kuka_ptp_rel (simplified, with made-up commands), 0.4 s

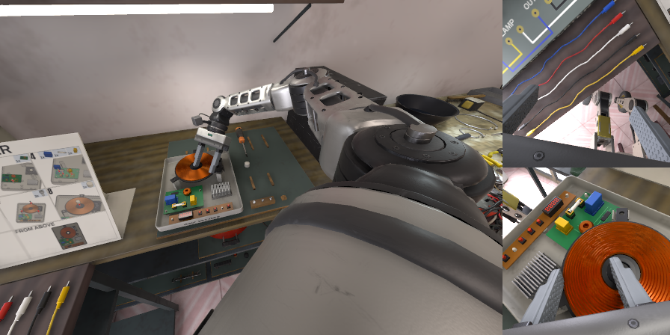R joints 82 57 -105 67 141 -75 74, 470 -289 882, -12 69 -71, 98 18 1, 56. L joints -29 129 35 107 122 -80 35, 403 295 1081, 0 0 -100, 0 -100 0, 110. Torso joints 410. Base. Head -52 45. Camera 90 -64 1286, 44 -56 -71, -79 -62 0

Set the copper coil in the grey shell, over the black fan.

R: PTP_REL {A1 0.08, A2 0.59, A3 0.04, A4 0.96, A5 -0.29, A6 0.51, A7 0.55}
R: GRIP(49.3)
L: PTP_REL {A1 0.06, A2 -0.01, A3 0.01, A4 0.03, A5 0.01, A6 -0.03, A7 0.02}
